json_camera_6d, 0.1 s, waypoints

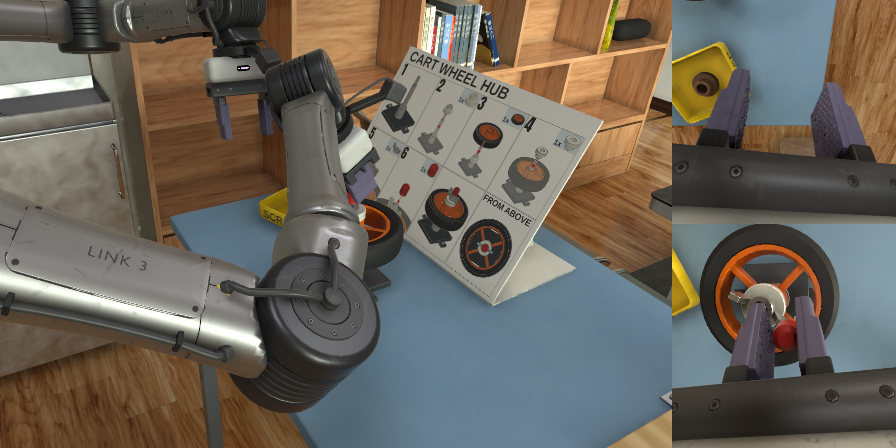R 27 -55 819, 37 59 72, 61 43 -67, 20. L -133 -141 887, 8 96 26, -93 17 -33, 50. Base. Camera 556, 4 -85 -52
{"right": {"position": [0.027, -0.055, 0.819], "rotation": [0.700, -0.683, 0.208, 0.613, 0.426, -0.666], "gripper": 0.020}, "left": {"position": [-0.133, -0.141, 0.887], "rotation": [0.362, 0.214, -0.907, -0.929, 0.166, -0.331], "gripper": 0.050}, "base": [0.000, 0.000, 0.000]}

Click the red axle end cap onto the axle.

{"right": {"position": [0.026, -0.067, 0.831], "rotation": [0.726, -0.663, 0.182, 0.576, 0.441, -0.689], "gripper": 0.000}, "left": {"position": [-0.150, -0.148, 0.898], "rotation": [0.433, 0.166, -0.886, -0.893, 0.209, -0.398], "gripper": 0.050}, "base": [-0.001, 0.000, 0.000]}
